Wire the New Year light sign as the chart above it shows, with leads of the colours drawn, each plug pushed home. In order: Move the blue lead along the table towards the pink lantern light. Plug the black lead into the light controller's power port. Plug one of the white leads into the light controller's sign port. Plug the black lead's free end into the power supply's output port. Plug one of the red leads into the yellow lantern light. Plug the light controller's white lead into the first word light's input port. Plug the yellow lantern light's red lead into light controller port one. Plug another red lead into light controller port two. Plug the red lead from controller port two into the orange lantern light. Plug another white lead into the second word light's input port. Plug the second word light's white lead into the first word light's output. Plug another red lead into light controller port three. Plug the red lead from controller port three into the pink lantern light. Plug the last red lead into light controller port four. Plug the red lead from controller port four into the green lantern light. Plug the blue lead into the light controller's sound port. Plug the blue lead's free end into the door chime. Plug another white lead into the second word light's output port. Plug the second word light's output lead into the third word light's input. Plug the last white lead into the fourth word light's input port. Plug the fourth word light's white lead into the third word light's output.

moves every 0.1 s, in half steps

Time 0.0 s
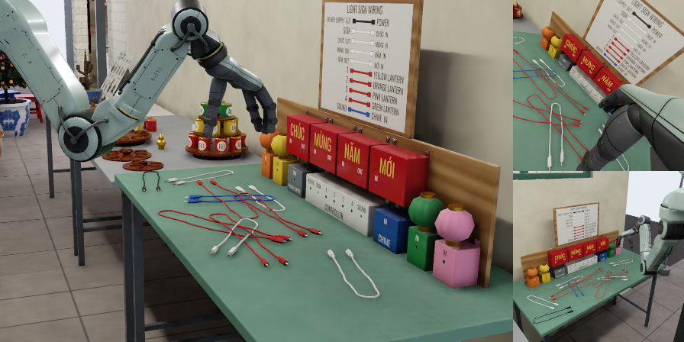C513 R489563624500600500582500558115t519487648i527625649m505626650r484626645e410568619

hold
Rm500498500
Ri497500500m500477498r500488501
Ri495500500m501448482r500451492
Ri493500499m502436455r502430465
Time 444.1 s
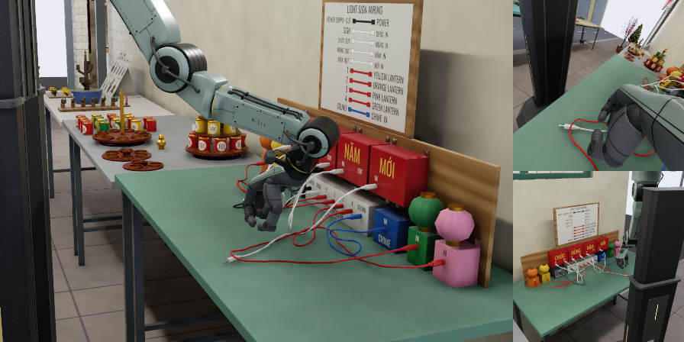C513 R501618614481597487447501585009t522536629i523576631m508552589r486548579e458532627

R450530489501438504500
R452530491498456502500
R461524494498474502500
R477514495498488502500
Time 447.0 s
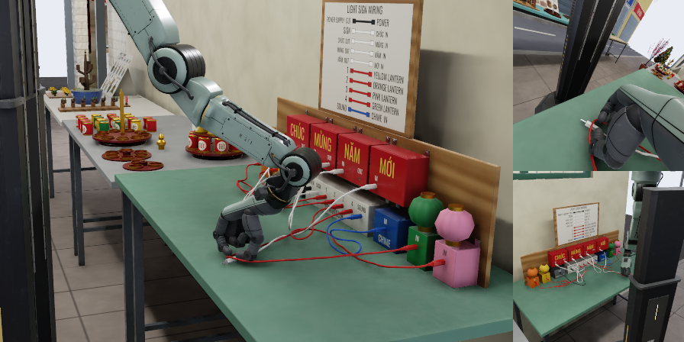C513 R490632608486598489427497569006t522539628i524575631m508552590r486548580e457532626

R484474486496500501500t501497500i499504500
R477482479496500501500t500499500i500501500
R476498473496500501500i500499500
R478512475496500501500t500501501i500498500
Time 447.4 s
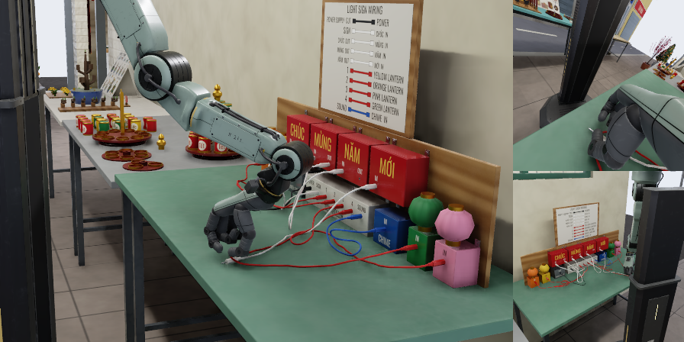C513 R485630603486598487428499569008t522537628i523576631m508552590r486548580e450536627

R485524482496500501500
R493528493t500501500
R498518498498500500500
hold
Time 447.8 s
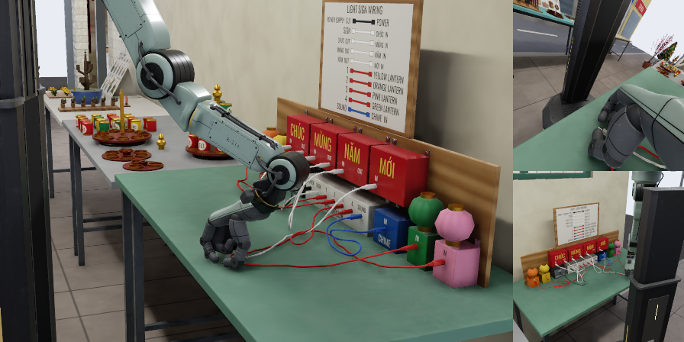C513 R483634602486598485428500569007t522538629i524575631m508552590r486548580e451535626

hold
R500500500
hold
R502500502
R509500509
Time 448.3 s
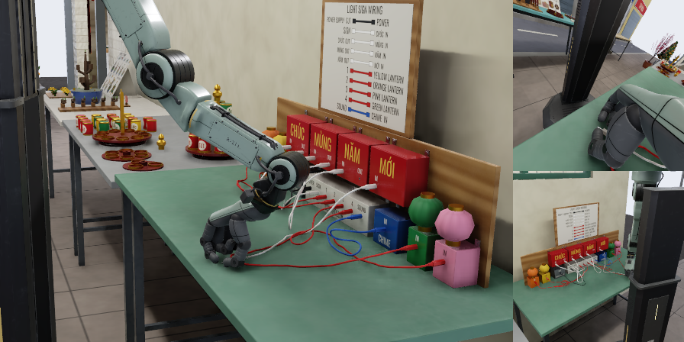C513 R484634602486598485428500569007t522538628i524575631m508552590r486548580e451535626

R516500516
R519500519
R519502519
R519502519
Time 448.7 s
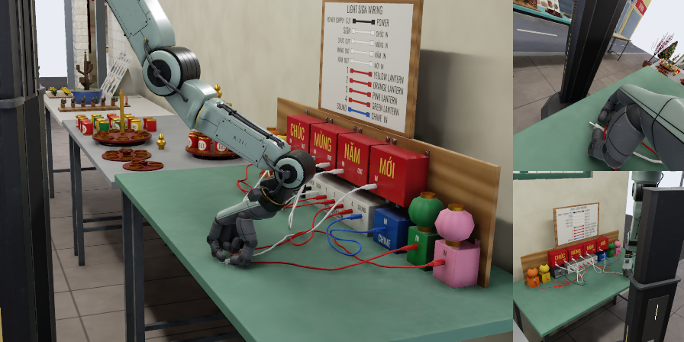C513 R487634606486598485428500569006t522538628i524575630m508552590r486548580e455533626

R517500518t500499500
Rt500501499i500497499m500500498r500500499
R498500498t500504498i501495498m500499496r500500496
R495500495t500500501i500501500m499500500r501500500
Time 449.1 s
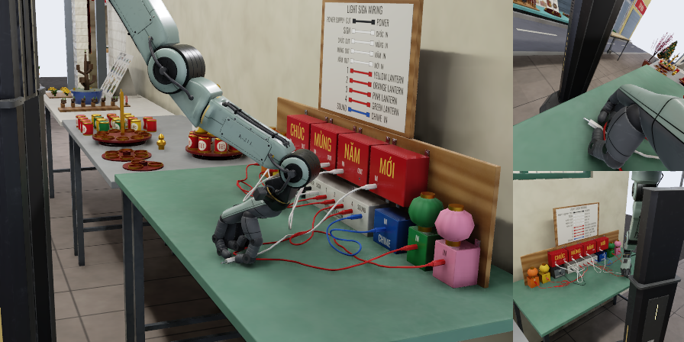C513 R489634608486598485428500569004t522539627i524573630m508552588r486549578e457533627

Ri500502501m500500502r500500501
hold
hold
Rt500501500i500498500
R498502500t499504500i500495500
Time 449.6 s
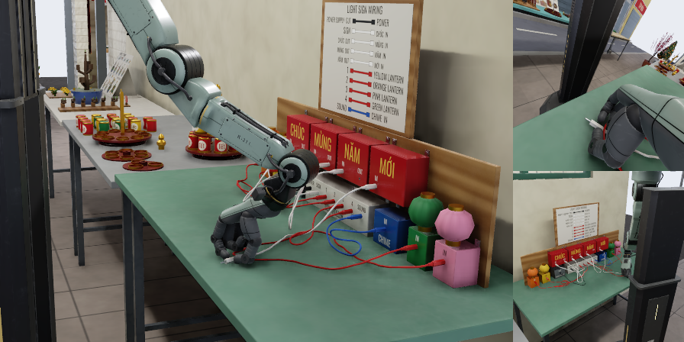C513 R489634607486598485428500569005t523539628i524574631m508552590r486549579e457533627

hold
Rt500504500i501495500
R500502500i500495500
Rt501501499i501497498m500500499
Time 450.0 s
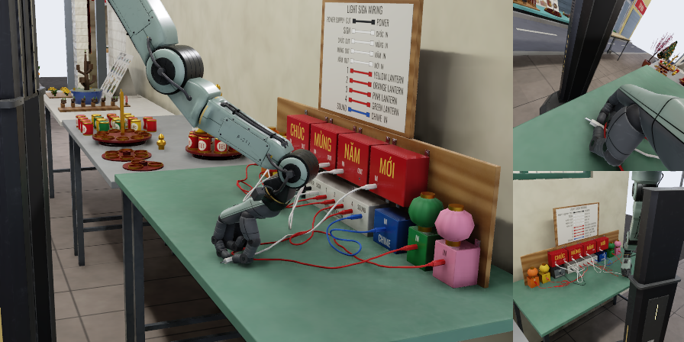C513 R489634607486598485428500569000t522543628i524569631m508552590r486549579e457533627

Rt501502499i501496498m500500498r500500499
Rm500500497r500500498
Rt500503499
hold
hold
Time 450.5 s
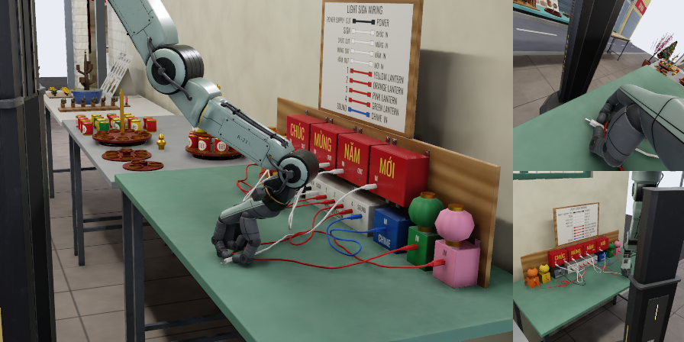C513 R489635607486598485428500569000t522543628i525568630m508552587r486549577e457533627

R508484501500502500500
R516466502500506500500
R521460503500514500500t500503499i500497499m500500499r500500498
R523460505498522500500i500496499m500500498
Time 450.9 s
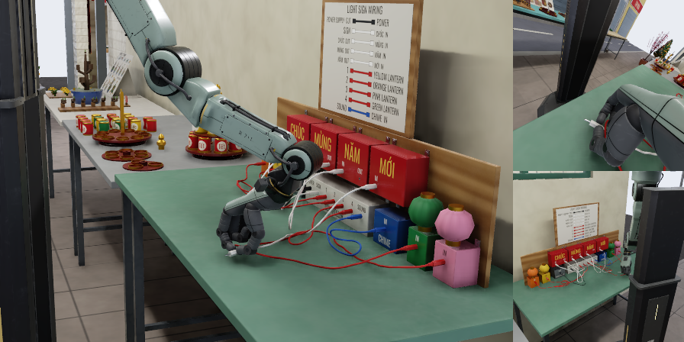C513 R492629608485598486431500573000t522544628i525567630m508552586r486549577e455534627

R523460505498530500500t500504498i500495498
R523462505500534498500t501505498
R523464507500536498500t501506498i501494497m500500499r500501499
R521468507498536500500t501507498
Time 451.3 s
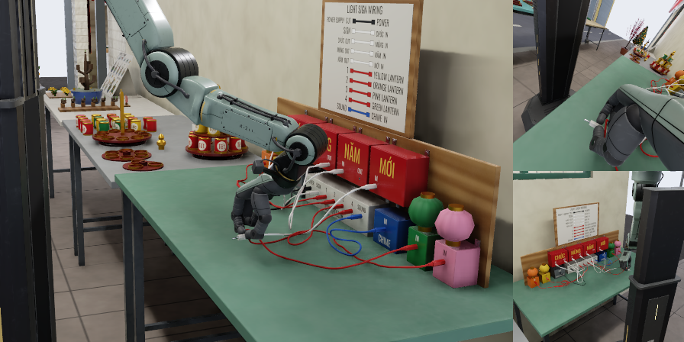C513 R497620609483598488451502587000t522544628i525567631m508552585r486549575e453534626

R519470507498536500500t501507497i502493496m500501499
R522472509500536500500t501508496i502492496m500501499r500500499
R522476509500534500500
R522478509500534498500t501509496i501491495m500500499r500500499
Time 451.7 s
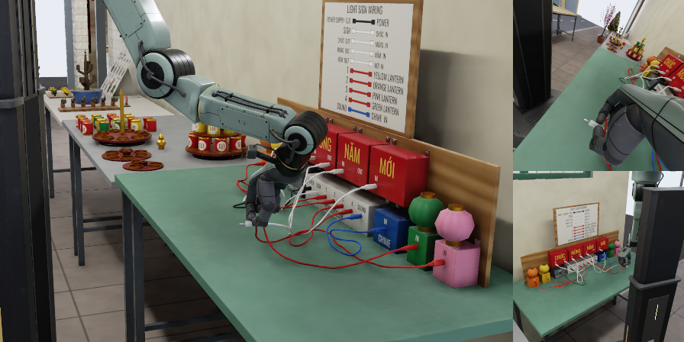C513 R501614611480598492477503597000t523544628i526567631m508553583r486549574e452535625

R522478511498536498500
R520480511498536500500t501511495i501489494m500500498r500500498
R518484512500532500500i502489494
R518486510500530500500t502512494i503488493
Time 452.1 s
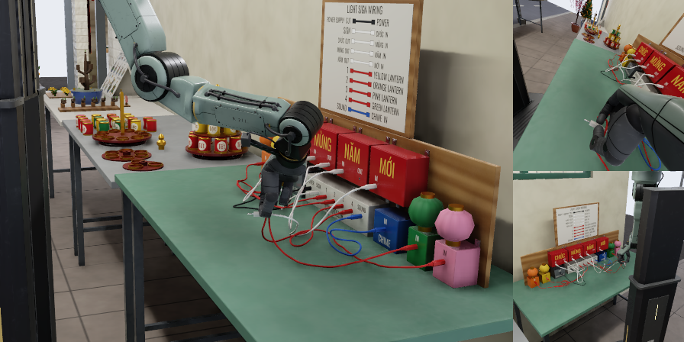C513 R506610614479598496503504600000t522544629i525567631m508553582r486549572e448537625

R515490508500524500500t502513494m500500498r500501499
R511492506500518500500t501511495i501489494m500500497r500501498
R505496505500510498500t501510495m500500497r500501497
Rm500501497r500501497
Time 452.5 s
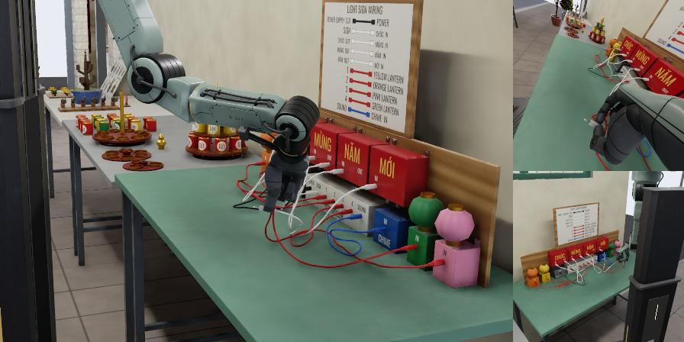C513 R508608615478598499517505598000t522545629i525567632m508553579r486550570e446538626

R500500500
hold
hold
hold
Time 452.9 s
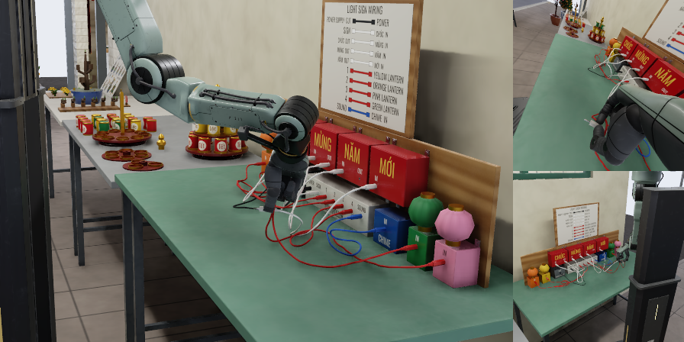C513 R508608615479598499517505598000t522545629i525567632m508554577r486551568e446538626

R503494510500508500500
R507490519498518500500
R512486525498526500500
R514484528500532502500
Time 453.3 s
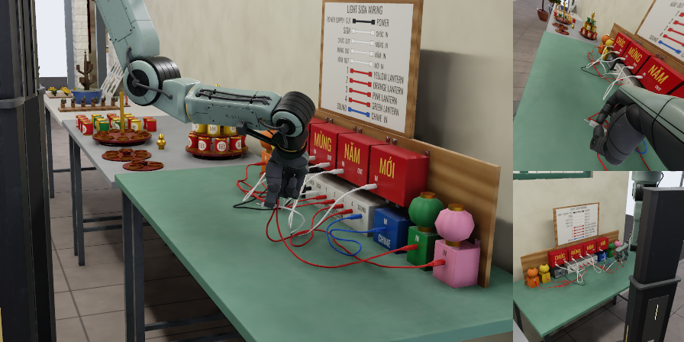C513 R510606619478598501529506596000t522545629i525567632m508554577r486551568e443540628

R514486526500536502500t502512494i502488493m500500499r500501499
R512488525498536500500t502514493i503486492
R514488524498536500500t502516491i503484490
R513488522500538500500t502518490i502482488
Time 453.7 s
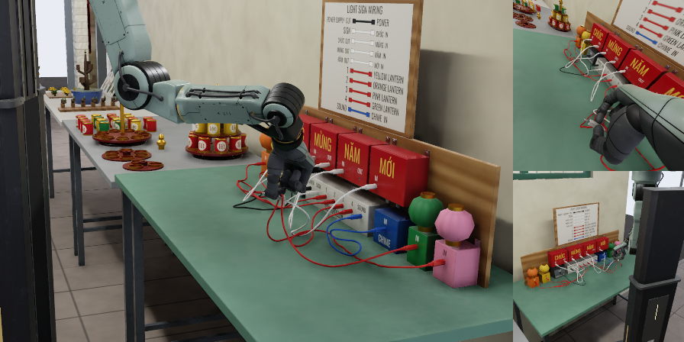C513 R513603625478597506554507584000t523545629i529567632m508554576r486552567e437542632

R513490520500538500500t503520488i500481487
R513492518498536500500t504521487i502478485
R513492518498536500500
R513492518500536500500
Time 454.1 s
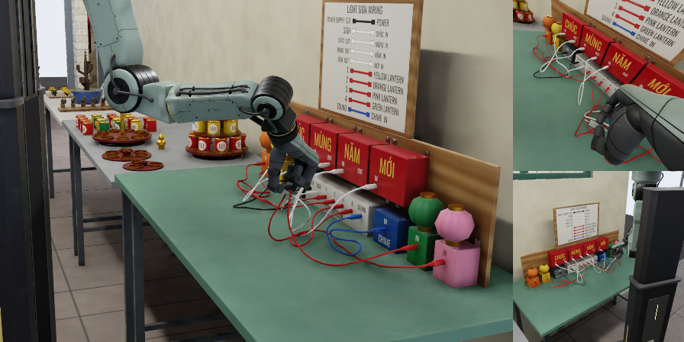C513 R516601629480597511575509565000t521546629i525567632m508554576r486552567e431545637

R513494518500536500500
R512494516498536500500
R512494516498536500500
R512494516500536502500
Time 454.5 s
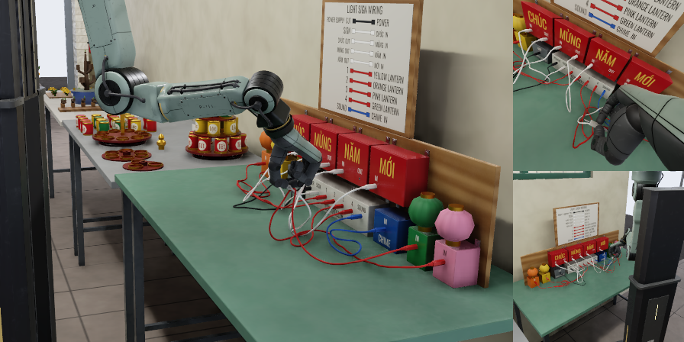C513 R519599633482597515590510542000t521546629i525567632m508554576r486552567e425547641

R514494516500536502500
R514496516500536500500
R514496516500538500500
R512496516500538502500
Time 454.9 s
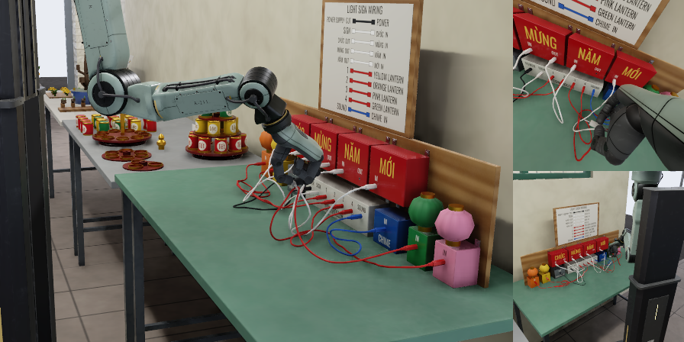C513 R522598637486597521598511515000t521546629i525567632m508554576r486552567e420547644

R514496516500536502500
R514496514498536500500
R514498516500536500500
R516498516500536500500
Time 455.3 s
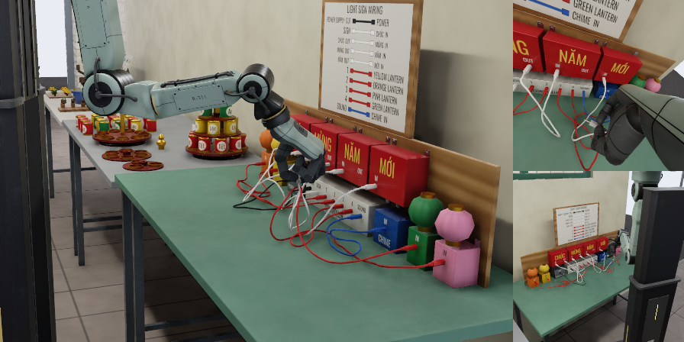C513 R526597640491597524598512487000t521546629i525567632m508554576r486552567e417548646

R516498516500536502500
R516500516500536502500
R518500516500536500500
R518500516500536502500
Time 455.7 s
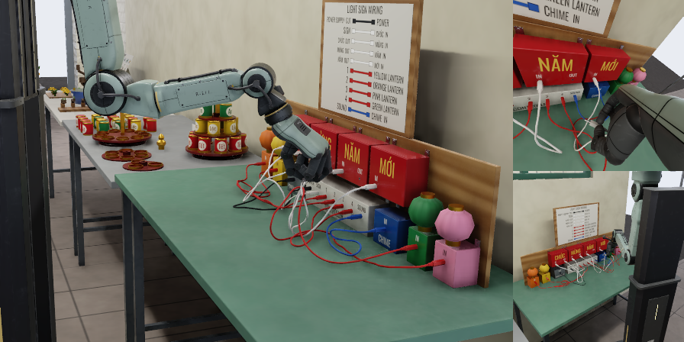C513 R530597644497597526591513460000t521546629i525567632m508554576r486552567e417548647

R518500516500536502500
R518502516502536500500
R520502515502536500500
R520502515500536502500
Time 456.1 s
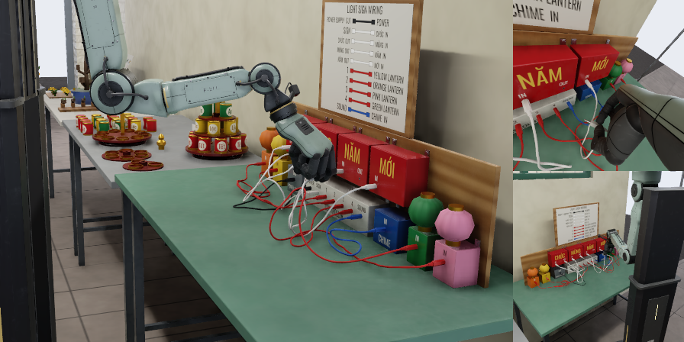C513 R534597647504596527576515437000t521546629i525567632m508554576r486552567e421548648

R523504517500538502500
R525506519502538502500
R527506520502536502500
R529506520500534500500
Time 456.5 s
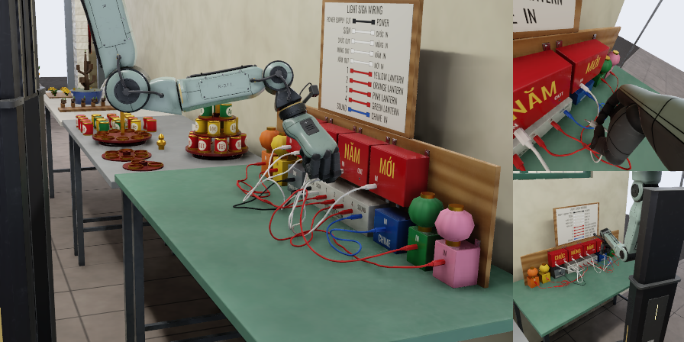C513 R540599651510596526555517418000t521546629i525567632m508554576r486552567e428546651

R535508521500532500500
R538510523502528502500t504521487i505478483
R540510523500516500500
R537510521500506500500
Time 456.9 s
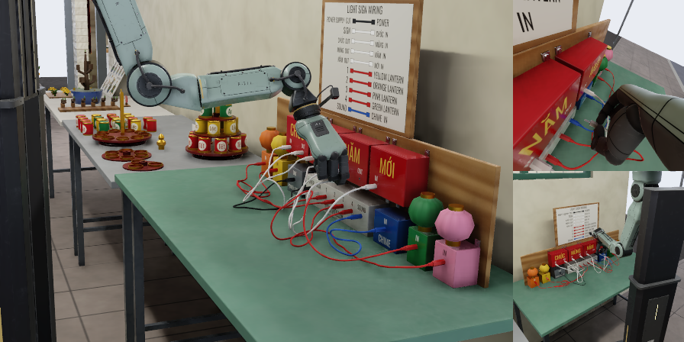C513 R548601656515596524538517409000t521546629i525567632m508554576r486552567e439543654

R522506513
hold
Rt504519489i505479485
Rt503515492i504482488m500500499r500500499
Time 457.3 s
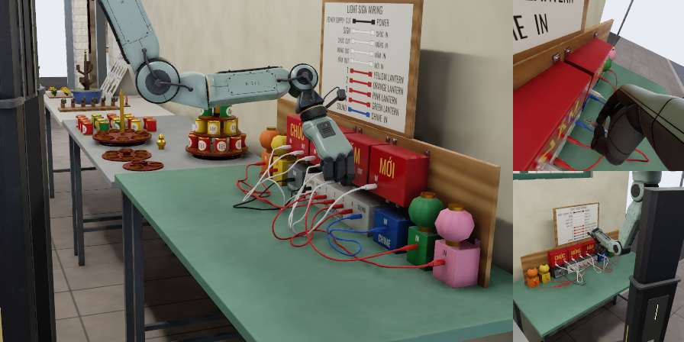C513 R551602658515596524537517409000t521546629i524567632m508554576r486552567e443542655

Rt502511494i503486491m500501498
Rt502509495i503488492
Rm499500500
Rm500499501
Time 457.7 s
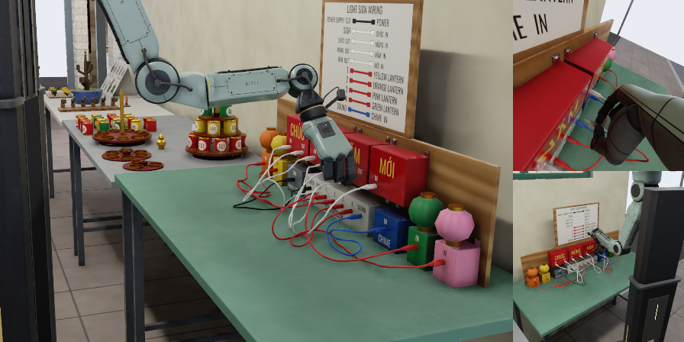C513 R551602658515596524537517409000t522545629i526567632m508555574r486552566e443542655

hold
hold
hold
hold
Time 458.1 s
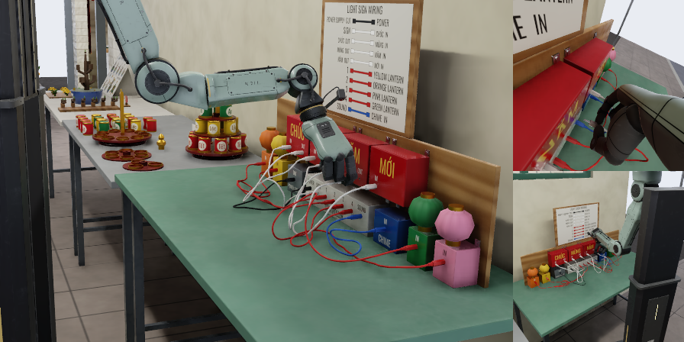C513 R551602658515596524537517409000t522545629i527567632m508554575r486552566e443542655

hold
hold
hold
hold
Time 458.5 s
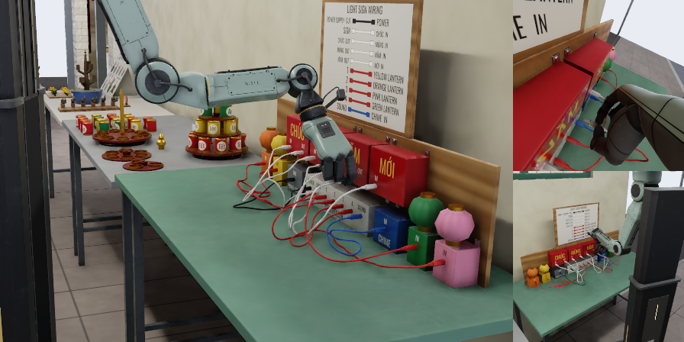C513 R551602658515596524537517409000t522545629i527566631m508554575r486552566e443542655

hold
hold
R508502503
R517504506
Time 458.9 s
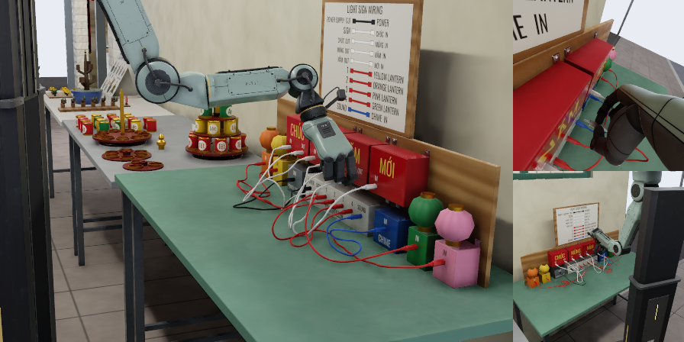C513 R552602658515596524537517409000t522545629i527566631m508554575r486552566e443541655

R517504506
R515502504
R513500504
R508500503
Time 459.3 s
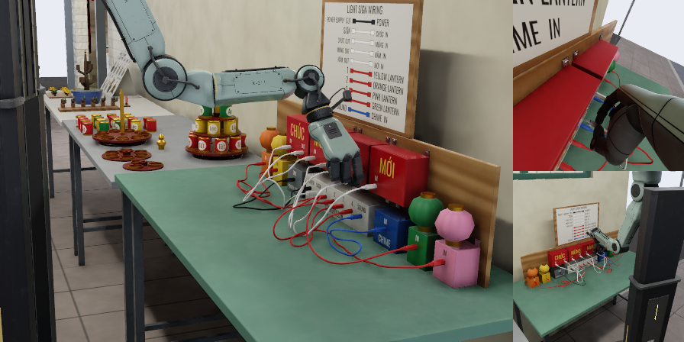C513 R555602659515596524537517409000t522545629i527566631m508554575r486552566e447540656

R507500503
R507498503
R504500501
Rt501510495i500489494r500500501
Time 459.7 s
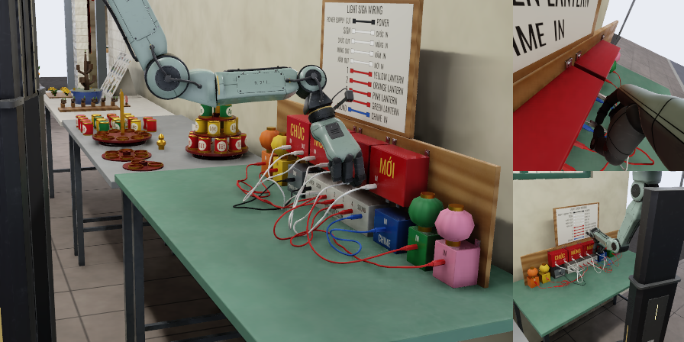C513 R556603659515596524537517409000t522545629i527566631m508554575r486552566e448539656

Rt501513493i500487492
Rt502515492i501485491
Rt502511495i502488493
Rt502510495
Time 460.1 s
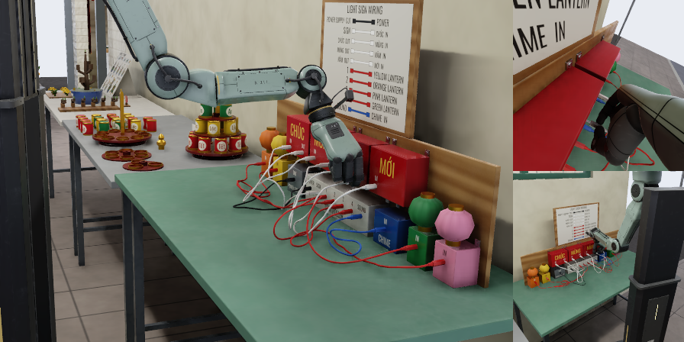C513 R557602659515596524537517409000t520545629i525567632m508554575r486552567e448539656

R500498502
R503496506
R505496505
R507496505t502513493i502486491
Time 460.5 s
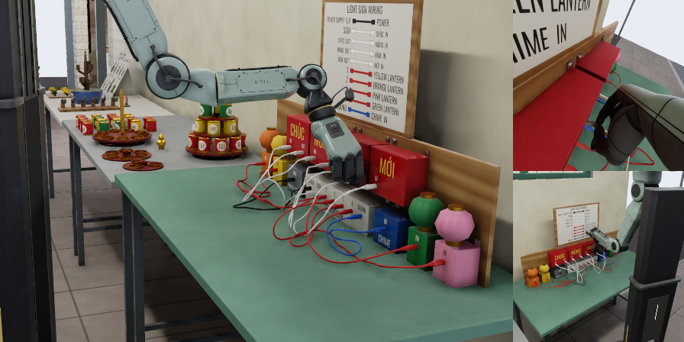C513 R557602660515596524537517409000t520545629i525567632m508554575r486552567e448539656

R509498507t503515492i503484490
R511498508t503516491i500483488
R514494510t504518490i497481486
R511496508t507520489i503479485
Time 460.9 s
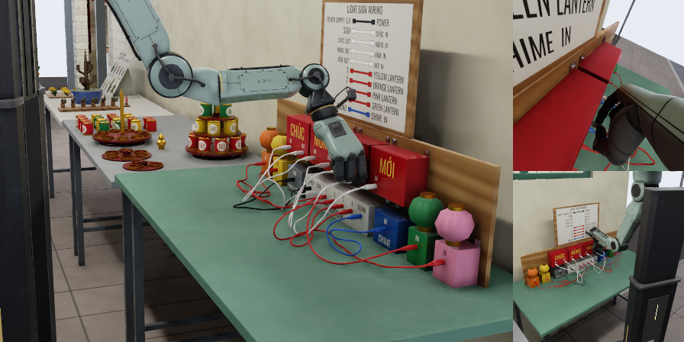C513 R558602660515596524537517409000t517546628i526567632m508554575r486552567e450538657

R513496508t508520488i504478484
R513496506
R513500508
R516502512
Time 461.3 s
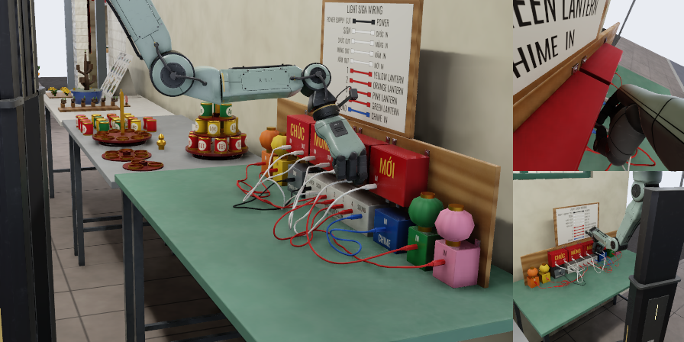C513 R559601660515596524537518409000t517546628i524567632m508554575r486552567e451538657

R516496510
R515492508
R515496508
R514498510
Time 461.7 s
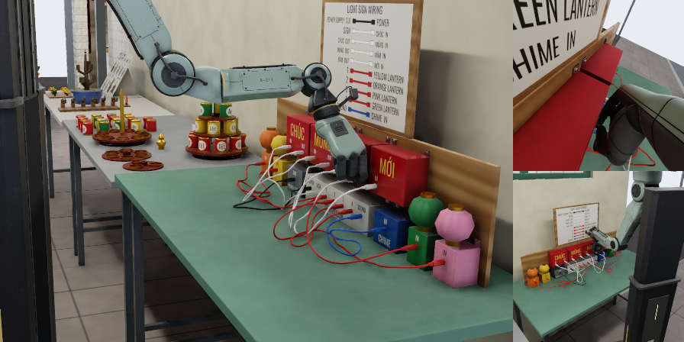C513 R559601661514596524537518409000t517546628i524567632m508554575r486552567e452538657

hold
hold
hold
R507498505
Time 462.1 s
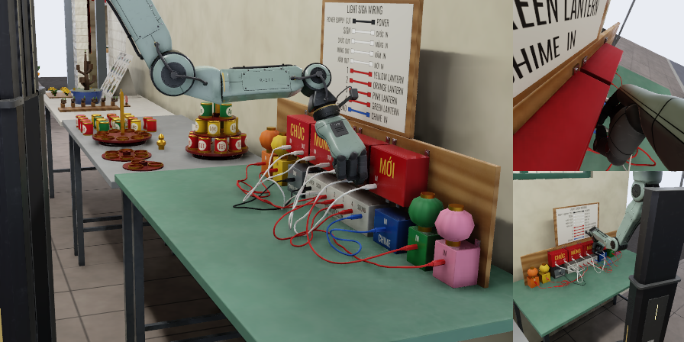C513 R559601661515596524537517409000t517546628i524567632m508554575r486552567e452538657

R500500502
R494502501
R490502497
hold
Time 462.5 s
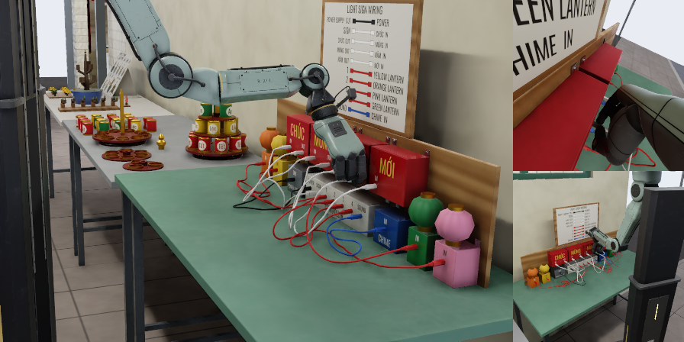C513 R558601660515596524537517409000t519546628i524567632m508554575r486552567e450539657

hold
hold
R498500500502500498500
R500498500501500494500
